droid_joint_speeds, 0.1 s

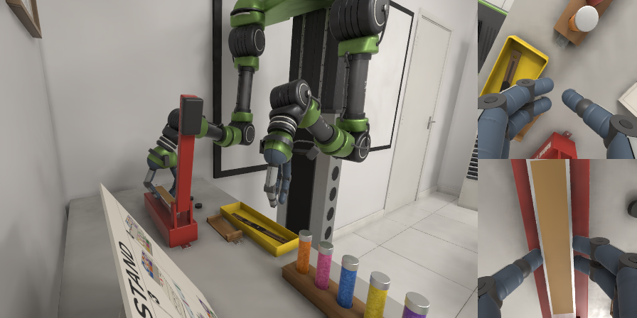R joints -14 -1 108 -16 -71 -156, 510 -141 892, -1 0 -100, -99 16 0, 27, tips 0 -22 145, 12 22 146, -12 22 146. L joints -4 -13 133 -16 -83 -159, 414 225 967, 0 0 -100, 94 34 0, 9, tips 0 13 145, 12 -12 146, -12 -13 146. Torso joints 683. Base. Camera 818 529 1176, -67 -71 -23, -73 68 2

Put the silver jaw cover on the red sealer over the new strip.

[0.00, -0.02, -0.05, 0.00, 0.07, 0.02, 0.90, 0.000, 0.000, 0.000, 0.000, 0.000, 0.000, 0.000, 0.000, 0.000, 0.00, 0.00, 0.00, 0.00, 0.00, 0.00, 0.93, 0.000, 0.000, 0.000, 0.000, 0.000, 0.000, 0.000, 0.000, 0.000, 0.000, 0.000, 0.000, 0.00]
